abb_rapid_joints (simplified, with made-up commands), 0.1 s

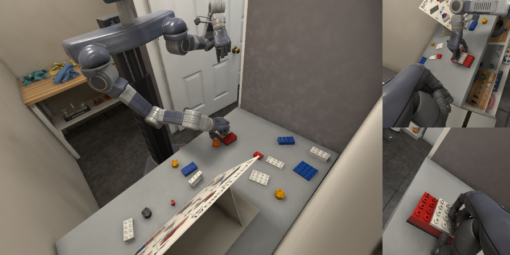R joints -45 36 39 83 22 -94 -64, 473 73 23, 2 17 -99, 20 97 17, 17, tips 17 25 105, 18 69 103, 7 45 63, -10 44 56, -23 42 50. L joints 99 77 -42 123 116 -100 -10, 282 301 261, 1 0 -100, -77 64 0, 0, tips 21 -44 80, 17 -48 125, 6 -43 75, -10 -41 66, -23 -38 59. Torso joints 567. Base. Camera 876 -397 651, -59 45 -67, 69 72 -13
T_ROB_R: MoveAbsJ [-45.3,35.8,38.7,83.2,21.9,-94.1,-64.2], v10, fine, tool0;
T_ROB_R: g_MoveTo 16.8;
T_ROB_R: Set_thumb [17.5,25.2,104.9];
T_ROB_R: Set_index [17.8,68.7,103.5];
T_ROB_R: Set_middle [6.8,45.2,62.5];
T_ROB_R: Set_ring [-10.0,43.6,55.6];
T_ROB_R: Set_little [-22.6,42.0,50.2];
T_ROB_L: MoveAbsJ [98.9,76.7,-42.0,123.4,115.6,-100.3,-9.8], v10, fine, tool0;
T_ROB_L: g_MoveTo 0.0;
T_ROB_L: Set_thumb [21.0,-43.9,80.3];
T_ROB_L: Set_index [17.1,-48.3,124.7];
T_ROB_L: Set_middle [6.1,-43.5,74.7];
T_ROB_L: Set_ring [-10.4,-40.6,65.8];
T_ROB_L: Set_little [-22.6,-38.4,59.4];
Set_torso [566.7];
Set_base [0.0,0.0,0.0];

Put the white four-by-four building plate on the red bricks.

T_ROB_R: g_MoveTo 20.7;
T_ROB_R: Set_thumb [16.5,21.2,105.9];
T_ROB_R: Set_index [16.8,70.7,105.5];
T_ROB_R: Set_middle [6.8,44.2,68.5];
T_ROB_R: Set_ring [-10.0,41.6,58.6];
T_ROB_R: Set_little [-21.6,41.0,53.2];
T_ROB_L: MoveAbsJ [99.0,76.6,-42.1,123.4,115.5,-100.3,-9.8], v10, fine, tool0;
T_ROB_L: Set_thumb [21.8,-44.7,80.7];
T_ROB_L: Set_index [16.9,-48.3,125.0];
T_ROB_L: Set_middle [6.0,-43.2,74.8];
T_ROB_L: Set_ring [-10.4,-40.4,66.1];
T_ROB_L: Set_little [-22.5,-38.4,59.3];
Set_base [0.0,-0.2,0.0];
